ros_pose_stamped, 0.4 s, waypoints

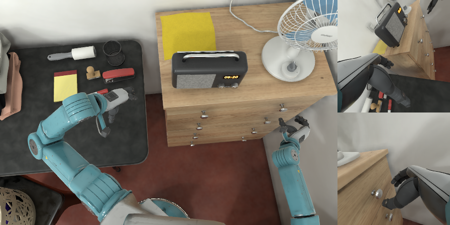R 785 -96 82, 56 56 -61, 70 -71 0, 53, tips 15 12 125, 21 79 125, 4 80 126. L 359 406 235, 0 0 -100, -100 0 0, 96, tips 15 12 123, 21 -106 124, 4 -106 125. Camera 236 86 1059, 25 21 -95, 64 -77 -1
right_pose: {position: {x: 0.7854, y: -0.0961, z: 0.0816}, orientation: {x: -0.830, y: -0.343, z: -0.407, w: 0.166}}
right_gripper: {position: 0.0525}
right_thumb: {thumb_x: 0.0152, thumb_y: 0.0121, thumb_z: 0.1249}
right_index: {index_x: 0.0210, index_y: 0.0794, index_z: 0.1255}
right_middle: {middle_x: 0.0042, middle_y: 0.0799, middle_z: 0.1256}
left_pose: {position: {x: 0.3593, y: 0.4064, z: 0.2349}, orientation: {x: -0.707, y: 0.707, z: 0.000, w: 0.000}}
left_gripper: {position: 0.0960}
left_thumb: {thumb_x: 0.0152, thumb_y: 0.0120, thumb_z: 0.1231}
left_index: {index_x: 0.0212, index_y: -0.1057, index_z: 0.1242}
left_middle: {middle_x: 0.0041, middle_y: -0.1062, middle_z: 0.1253}

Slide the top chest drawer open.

right_pose: {position: {x: 0.7894, y: -0.0915, z: 0.0795}, orientation: {x: -0.830, y: -0.343, z: -0.407, w: 0.166}}
right_gripper: {position: 0.0452}
right_thumb: {thumb_x: 0.0152, thumb_y: 0.0179, thumb_z: 0.1248}
right_index: {index_x: 0.0210, index_y: 0.0756, index_z: 0.1253}
right_middle: {middle_x: 0.0043, middle_y: 0.0773, middle_z: 0.1255}
left_pose: {position: {x: 0.3593, y: 0.4063, z: 0.2347}, orientation: {x: -0.707, y: 0.707, z: 0.000, w: 0.000}}
